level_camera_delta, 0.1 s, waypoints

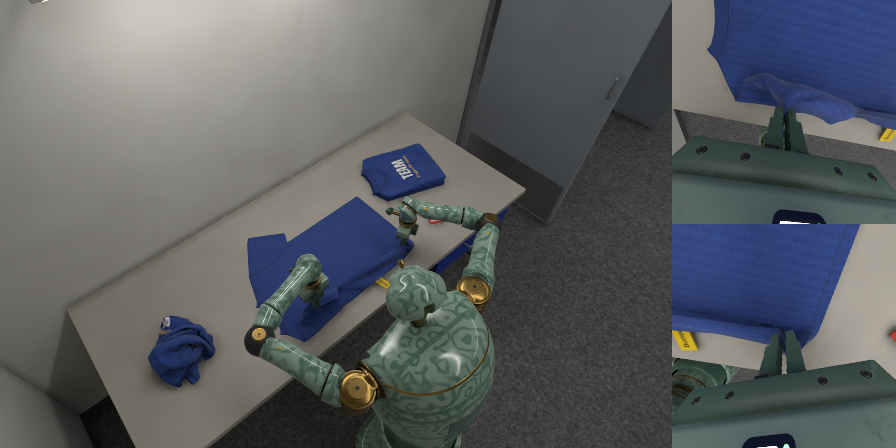R 246 1473 1104, 0 100 -1, 43 1 90, 8. L -109 1428 798, 6 100 -8, 77 0 64, 5. Base. Camera 2342, -2 77 63, 100 3 0

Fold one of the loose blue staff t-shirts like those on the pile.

R493512507500500500501 L479517529500500500498 B500500500
